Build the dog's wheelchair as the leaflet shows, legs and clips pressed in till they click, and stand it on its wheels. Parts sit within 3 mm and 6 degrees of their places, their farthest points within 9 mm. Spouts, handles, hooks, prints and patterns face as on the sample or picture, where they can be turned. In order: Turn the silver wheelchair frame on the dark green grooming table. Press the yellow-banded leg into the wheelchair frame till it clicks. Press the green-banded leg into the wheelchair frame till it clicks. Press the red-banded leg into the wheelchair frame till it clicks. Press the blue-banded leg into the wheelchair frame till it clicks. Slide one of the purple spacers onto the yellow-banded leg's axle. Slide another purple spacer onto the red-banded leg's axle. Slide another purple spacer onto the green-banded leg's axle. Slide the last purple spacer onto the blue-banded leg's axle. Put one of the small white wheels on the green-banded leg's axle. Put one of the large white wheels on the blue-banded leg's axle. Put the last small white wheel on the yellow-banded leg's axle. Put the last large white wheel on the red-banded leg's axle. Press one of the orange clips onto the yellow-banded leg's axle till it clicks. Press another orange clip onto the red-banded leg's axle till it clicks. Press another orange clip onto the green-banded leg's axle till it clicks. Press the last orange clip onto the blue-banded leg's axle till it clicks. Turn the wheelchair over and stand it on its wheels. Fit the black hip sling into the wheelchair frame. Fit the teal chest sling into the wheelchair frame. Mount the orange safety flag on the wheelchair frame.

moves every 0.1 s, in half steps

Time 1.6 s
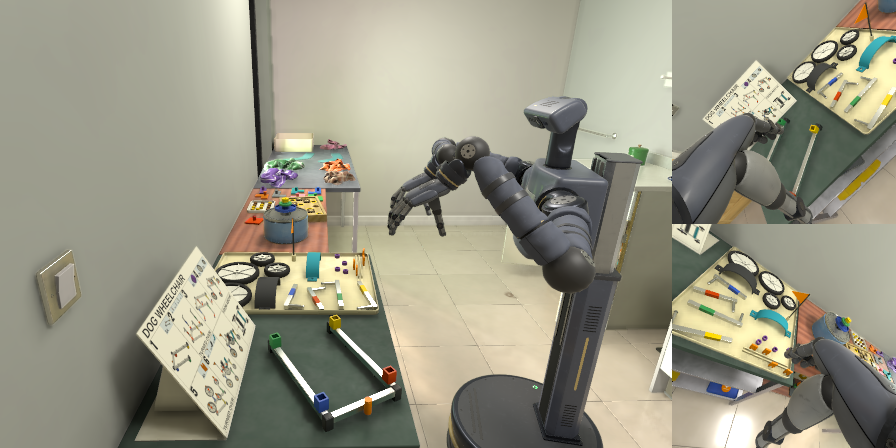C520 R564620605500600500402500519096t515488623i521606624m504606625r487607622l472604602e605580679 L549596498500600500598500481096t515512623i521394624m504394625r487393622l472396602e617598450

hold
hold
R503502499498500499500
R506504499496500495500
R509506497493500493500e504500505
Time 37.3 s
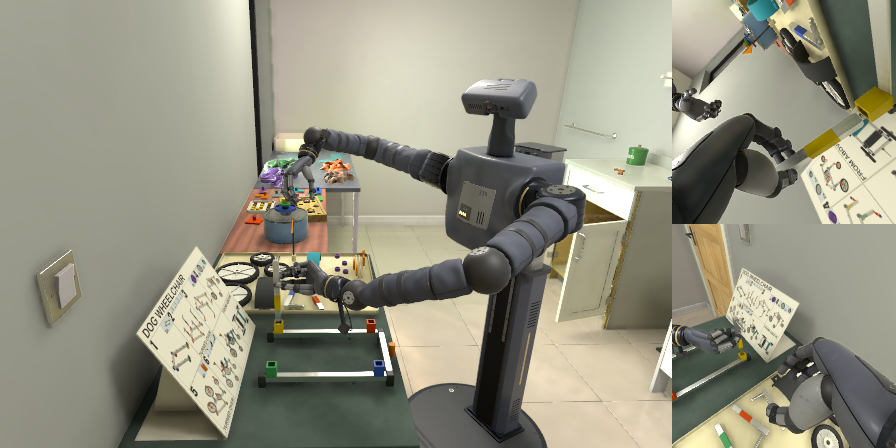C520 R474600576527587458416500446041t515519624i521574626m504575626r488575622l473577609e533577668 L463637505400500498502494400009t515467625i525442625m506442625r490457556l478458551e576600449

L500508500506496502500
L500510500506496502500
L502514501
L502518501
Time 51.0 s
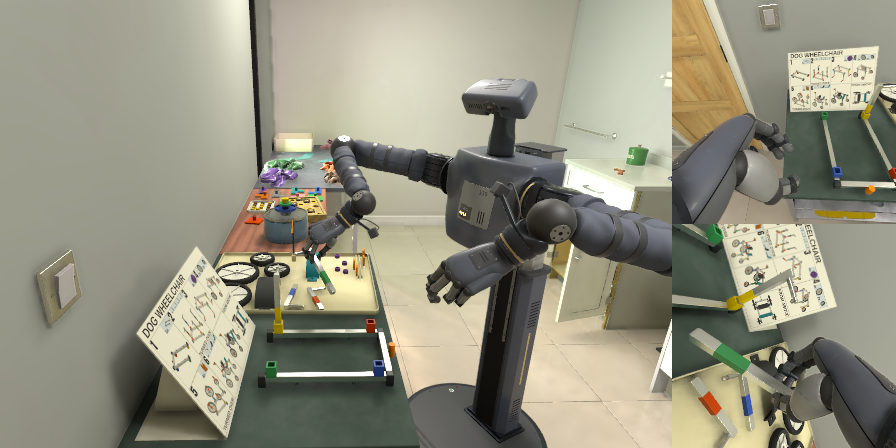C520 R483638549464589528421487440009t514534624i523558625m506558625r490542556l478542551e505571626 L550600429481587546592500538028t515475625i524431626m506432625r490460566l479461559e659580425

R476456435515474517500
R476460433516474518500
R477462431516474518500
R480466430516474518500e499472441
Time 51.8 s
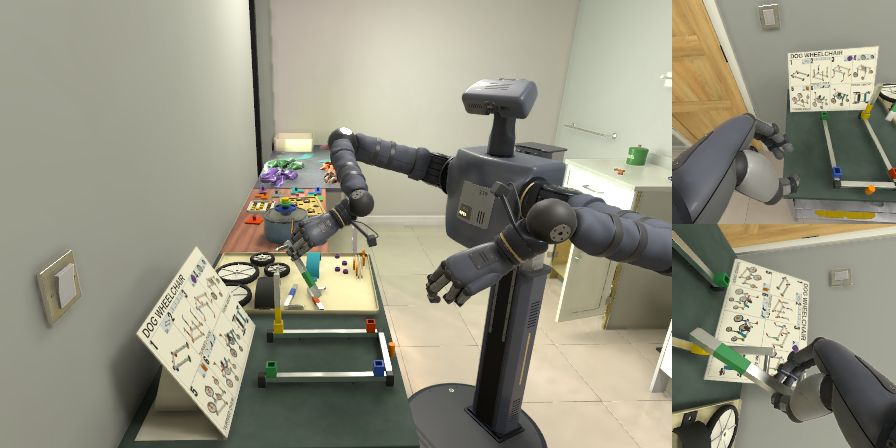C520 R472622518430566526456488411009t514534624i523558625m506558625r490542556l478542551e504562601 L550600429481587546592500538028t515475625i524431626m506432625r490460566l479461559e659580425

R484486428514476522500e507492440
R487490426513476523500e509494441
R489490424512478525500e510500439
R489496424512478525500e510508439
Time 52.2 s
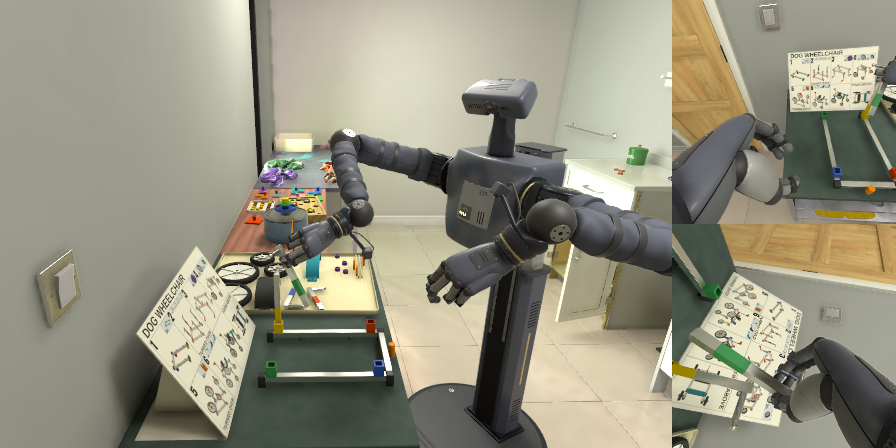C520 R468619501415550519474492404009t514534624i523558625m506558625r490542556l478542551e506561587 L550600429481587546592500538028t515475625i524431626m506432625r490460566l479461559e659580425

R490502423512478525500e510518439
R492508419512478528500e506542446
R493510418511480530500e502566451
R494514416510482528500e505578450
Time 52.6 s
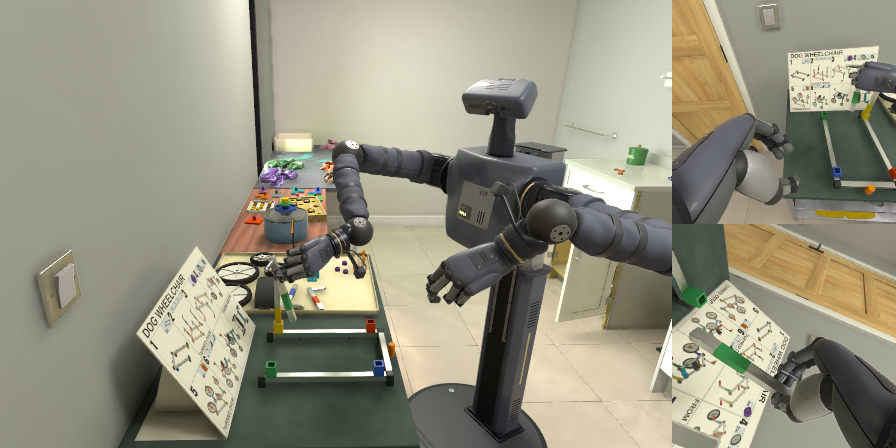C520 R466619482405529509490498400009t514534624i523558625m506558625r490542556l478542551e507569574 L551600429481587546592500538028t515475625i524431626m506432625r490460566l479461559e659580425

R495518415510482528500e514572444
R498522418508484527500e525554439
R499526427506486526500e527552443
R501532450504490519500e520562467
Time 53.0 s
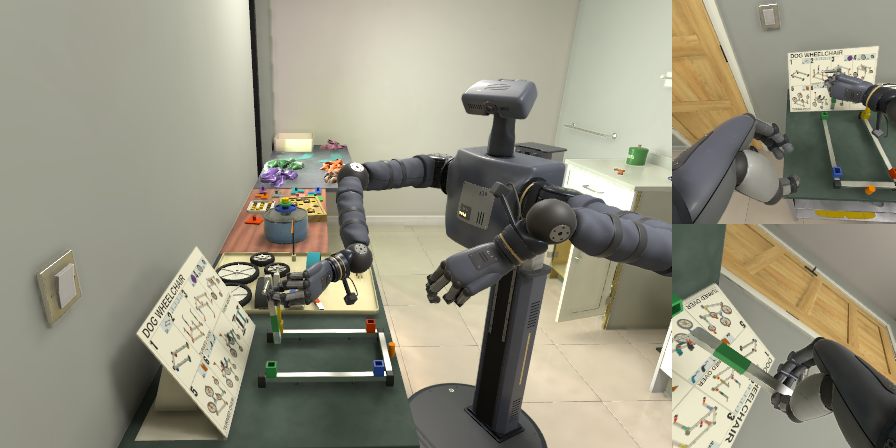C520 R465623464400508499502504400009t514534624i523558625m506558625r490542556l478542551e512583561 L550600429481587546592500538028t515475625i524431626m506432625r490460566l479461559e659581425

R500538476500494510500e511558488
R498534496e504546498
R499526502500498500500e501530506
R499514502e501514503
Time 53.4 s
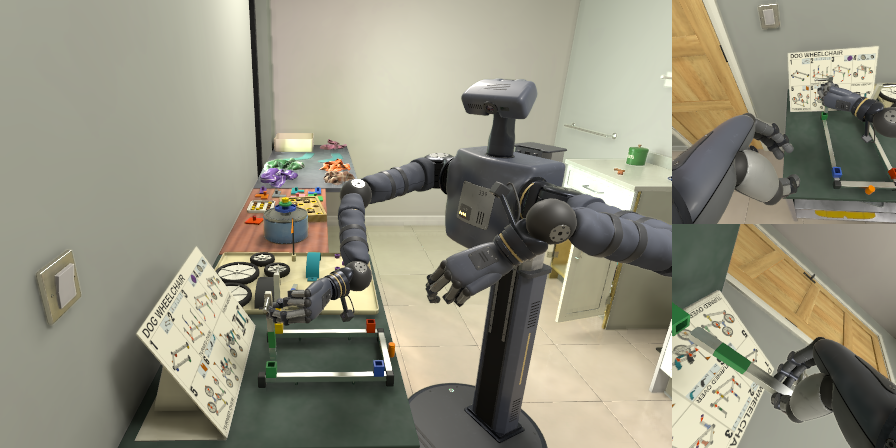C520 R465630460400504496504505400009t514534624i523558625m506558625r490542556l478542551e514593560 L550600429481587546592500538028t515475625i524431626m506432625r490460566l479461559e659580425

Re500506500
hold
hold
hold
hold
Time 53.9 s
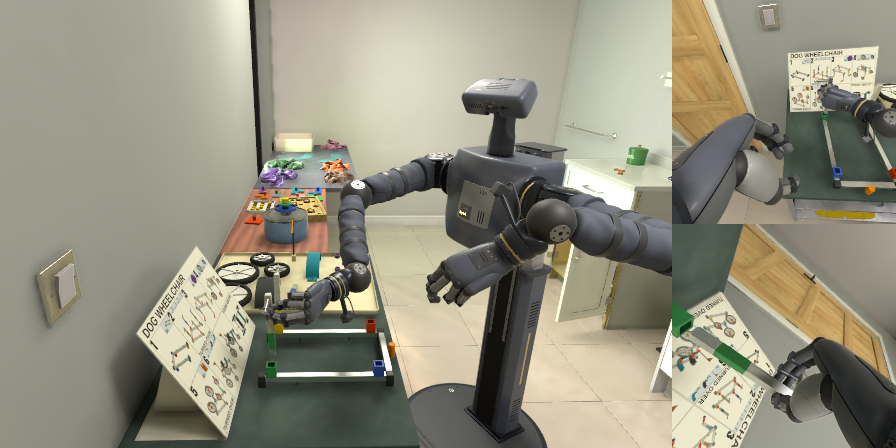C520 R465631460400504496504505400009t514534624i523558625m506558625r490542556l478542551e514594560 L550600429481587546592500538028t515475625i524431626m506432625r490460566l479461559e659580425

hold
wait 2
R499502502499500502500
R499504502498498503500t501520493i499490497m499489495r500501499
R499508502499498504500
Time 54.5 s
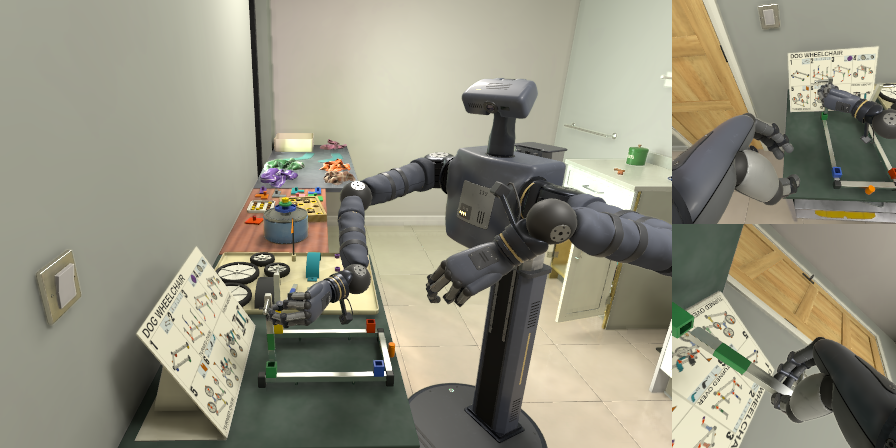C520 R465631460400502495505504400009t514534625i524558625m506558625r490542556l478542551e514594560 L550600429481587546592500538028t515475625i524431626m506432625r490460566l479461559e659580425

R498508503499498504500
R499508502
R500510500
R502510501
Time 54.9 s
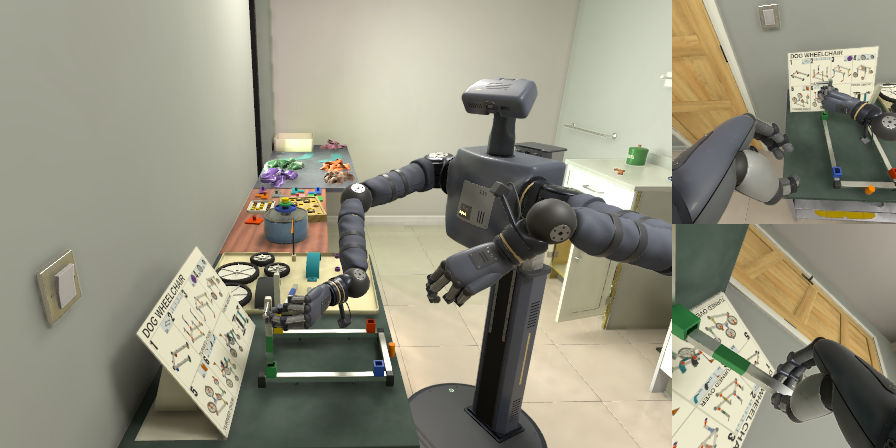C520 R465633460400501494506504400009t514534625i524558625m505558625r490543556l478542551e514596560 L550600429481587546592500538028t515475625i524431626m506432625r490460566l479461559e659580425

R502510501
R500512500
R500518500
R500518500
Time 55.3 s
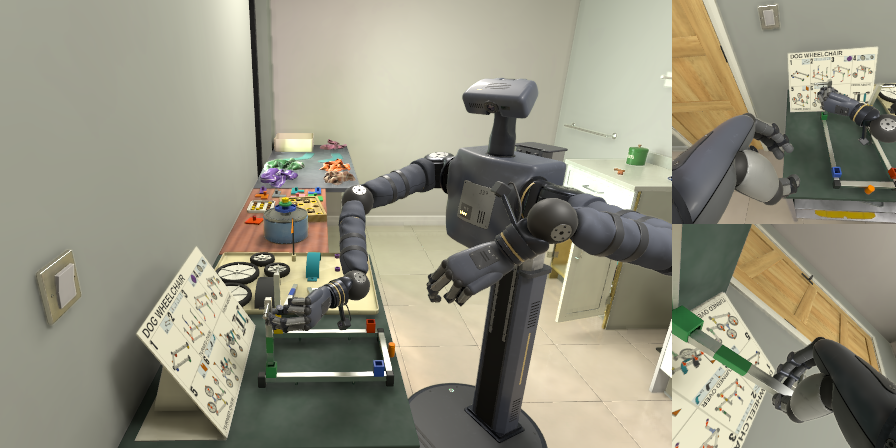C520 R465634460400500494506503400009t512534624i524558625m505558625r490543556l478542551e515598560 L551600429481587546592501538028t515475625i524431626m506432625r490460566l479461559e659580425

R500518500
hold
hold
R501506503t505520493i498490496
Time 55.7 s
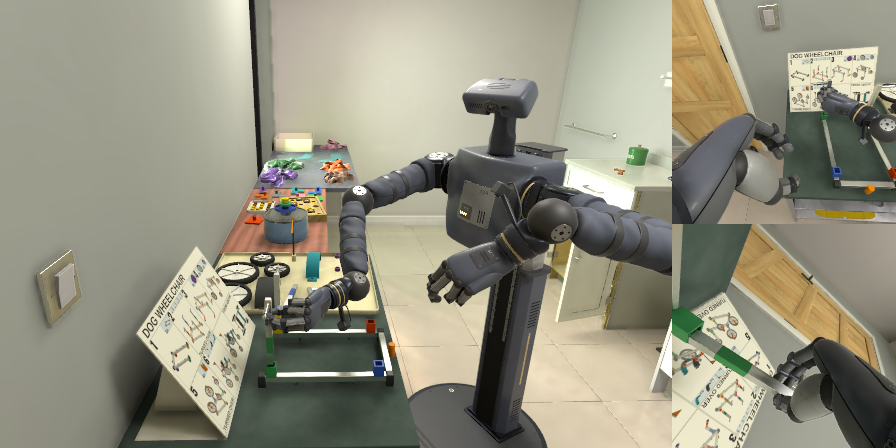C520 R465634460400500494506503400009t511534624i524558625m505558625r490543556l478542551e515598559 L551600429481587546592500538028t515475625i524431626m506432625r490460566l479461559e659580425

R502494501
R500486500
R500480500
R499482502
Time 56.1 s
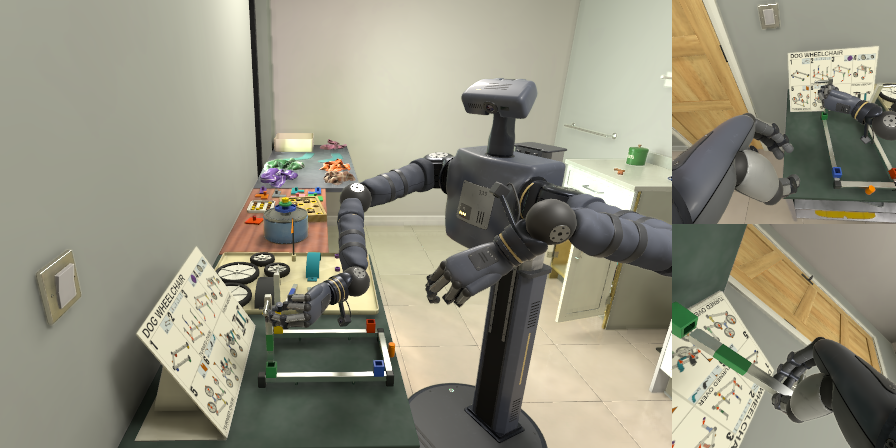C520 R464631460400501494506504400009t513534625i523558625m505558625r490543556l478542551e514596561 L550600429481587546592500538028t515475625i524431626m506432625r490460566l479461559e659580425

hold
hold
hold
hold
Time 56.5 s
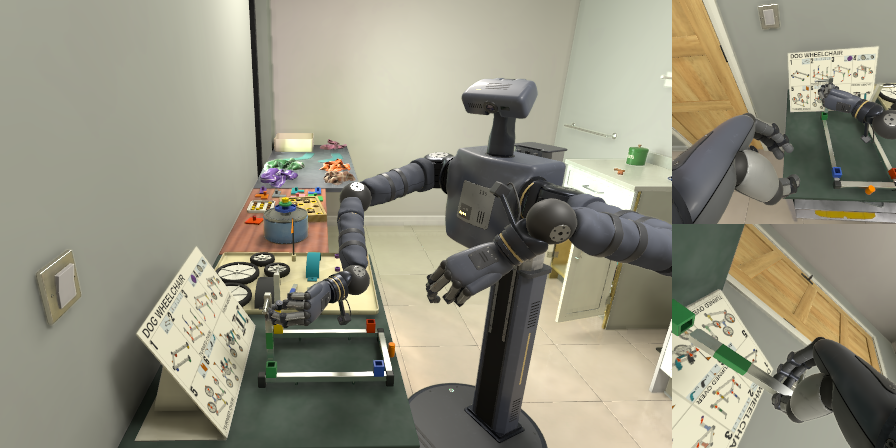C520 R464631460400501494506504400009t513534625i523558625m505558625r490543556l478542551e514595561 L550600429481587546592500538028t515475625i524431626m506432625r490460566l479461559e659580425

R502500501
R502502501
R500504500497498501500
R501506498496498499500
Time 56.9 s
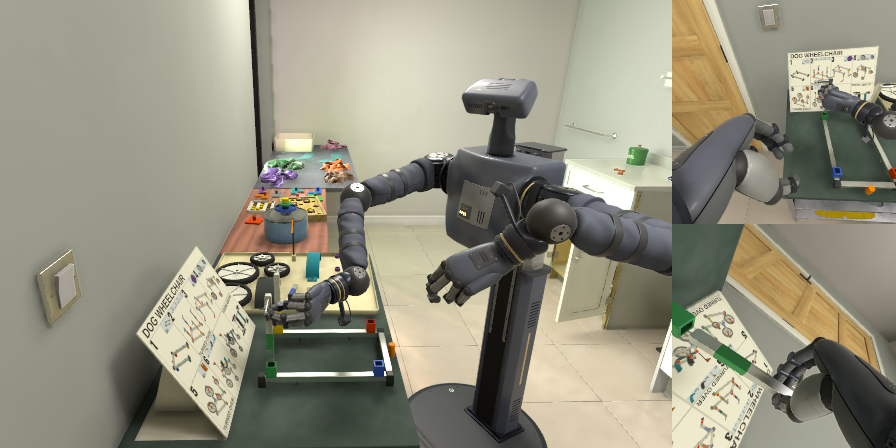C520 R465632460400501493507503400009t513534625i523558625m505558625r490543556l478542551e514596561 L550600429481587546592500538028t515475625i524431626m506432625r490460566l479461559e659580425

R500508500
R503506499498498499500t505520493i498489496
R502506501
R499508502
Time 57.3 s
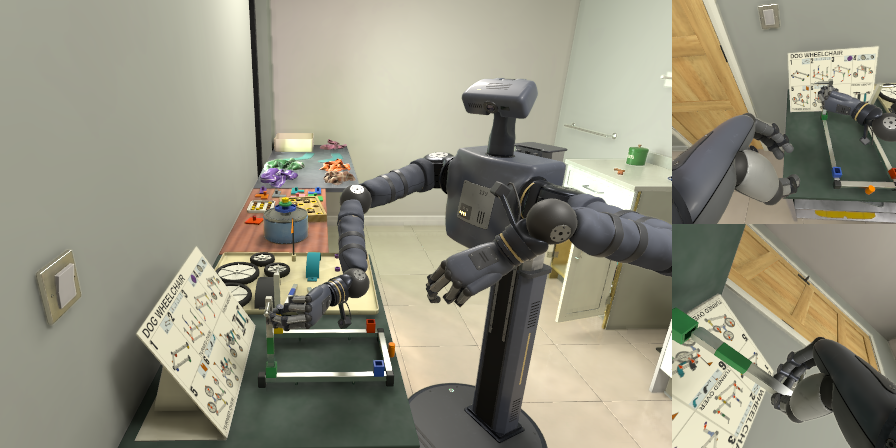C520 R465633460400501492508501400009t514533625i524558625m505557625r490543556l478542551e514597561 L550600429481587546592500538028t515475625i524431626m506432625r490460566l479461559e659580425

R500510500
R500512500
R500520500e505506493
R500522500
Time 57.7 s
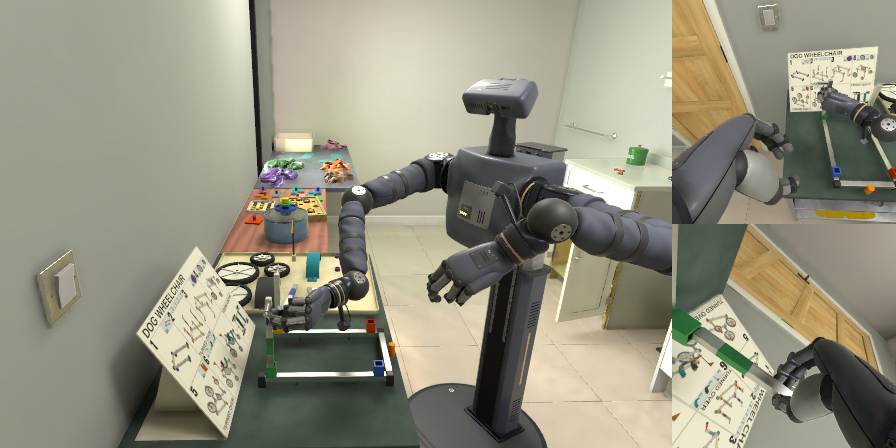C520 R465634460400500493507501400009t512533625i523558625m505557625r490543556l478542551e515598560 L551600429481587546592500538028t515475625i524431626m506432625r490460566l479461559e659580425

hold
R500520500
hold
hold
R501508498
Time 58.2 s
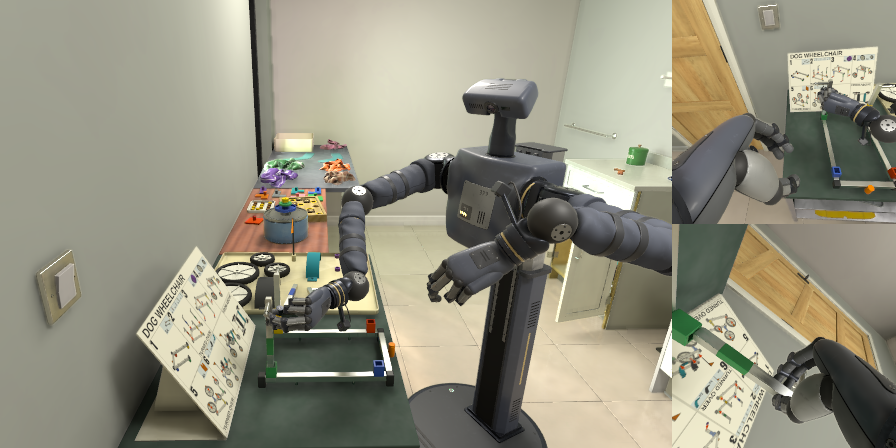C520 R465634460400500493507501400009t512533625i523558625m505557625r490543556l478542551e515598560 L551600429481587546592501538028t515475625i524431626m506432625r490460566l479461559e659580425

R501498498
R500490500
R499484502
R499484502
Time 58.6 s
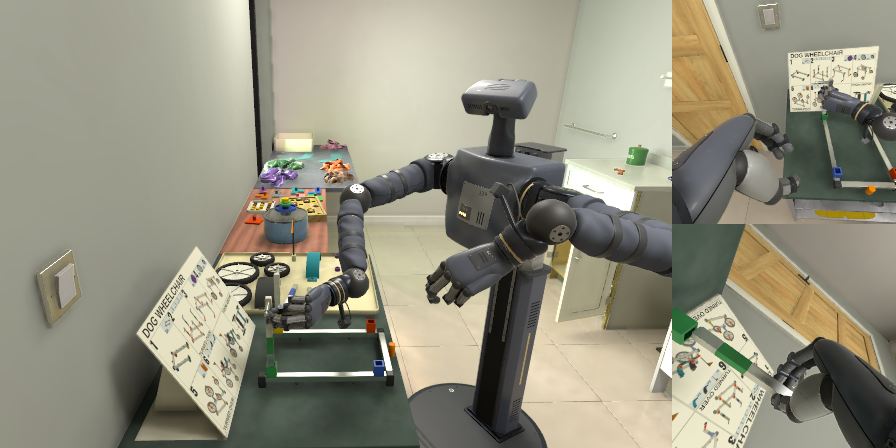C520 R465633460400502493507501400009t514533625i523558625m505557625r490543556l478542551e514596561 L550600429481587546592500538028t515475625i524431626m506432625r490460566l479461559e659581425

R502492501
hold
hold
hold
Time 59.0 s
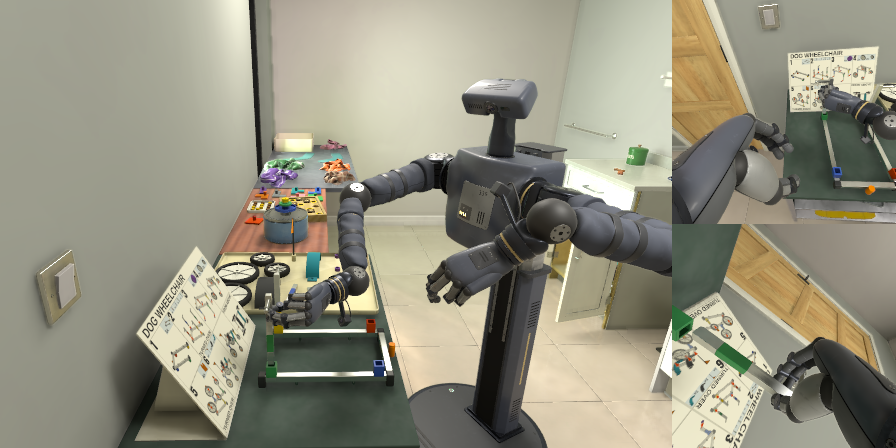C520 R465632460400501492508502400009t514533625i523558625m505557625r490543556l478542551e514596561 L550600429481587546592500538028t515475625i524431626m506432625r490460566l479461559e659580425

hold
R500500500502502501500
R500502500504502501500
R500504500506502499500
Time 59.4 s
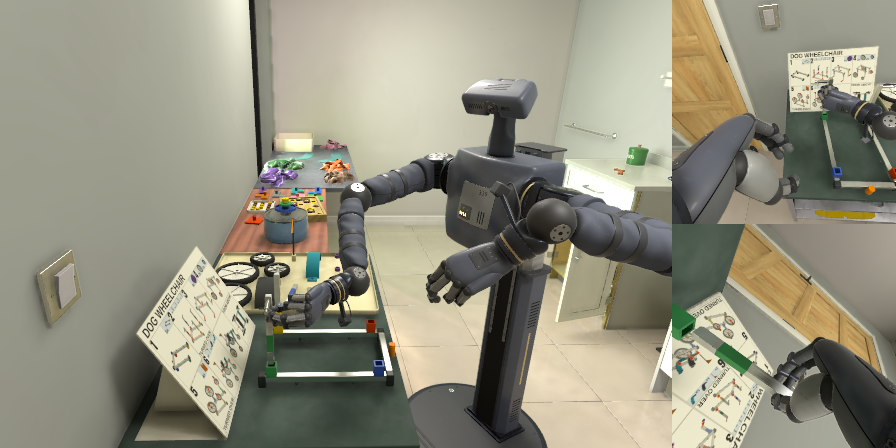C520 R465632460400501494506504400009t514533625i523558625m505557625r490543556l478542551e514596561 L550600429481587546592500538028t515475625i524431626m506432625r490460566l479461559e659580425

R500504500506502499500
R500504500504502501500
R500506500
R500510500e503518499
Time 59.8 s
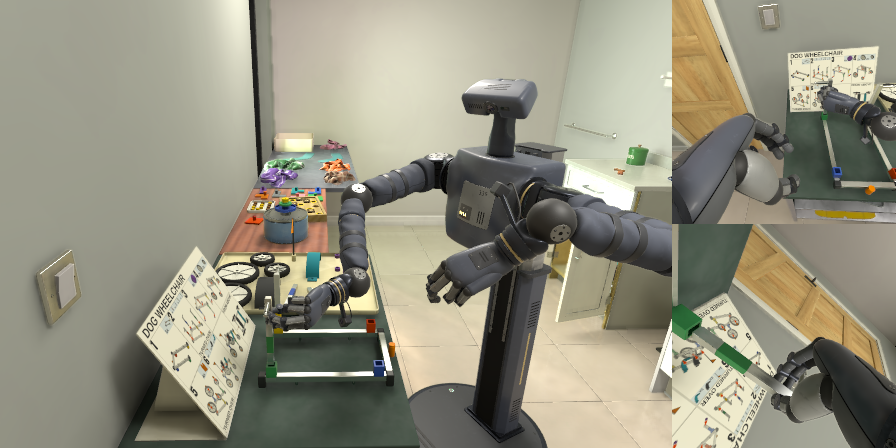C520 R465633460400501495505506400009t514533625i523558625m505557625r490543556l478542551e514596560 L550600429481587546592500538028t515475625i524431626m506432625r490460566l479461559e659580425

R500512500e502524504
R499514502
R501516503
hold
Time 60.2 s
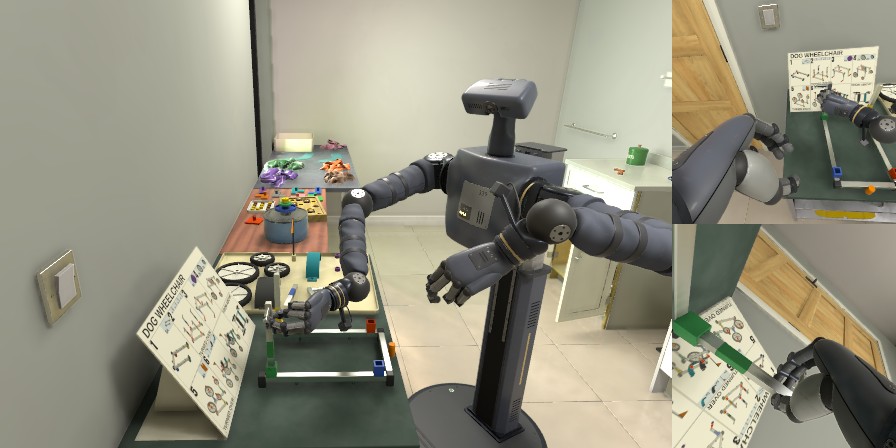C520 R465637460400502495505506400009t514533625i523558625m505557625r490543556l478542551e515600560 L550600429481587546592500538028t515475625i524431626m506432625r490460566l479461559e659580425

R500502500
hold
hold
R502506501t505526490i498486494m500488494r499500501
R502512501t507540481i496479490m499482490e503518502
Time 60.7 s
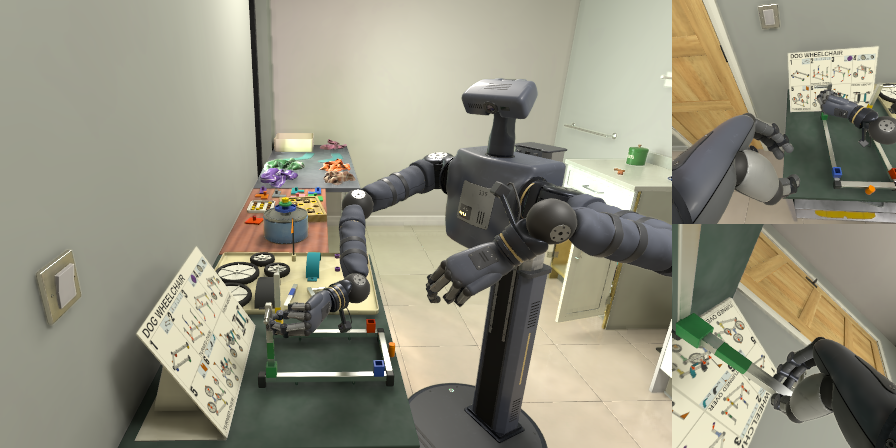C520 R465638460400501495505506400009t514533625i524557625m506556625r490543556l478542551e515601560 L550600429481587546592500538028t515475625i524431626m506432625r490460566l479461559e659580425

R500516500t508546474i495476487m499478487e505524503
R499518502t507547473i494475487e506524502
R502522501r500501499e507524500
R502524501t508546473e508526498
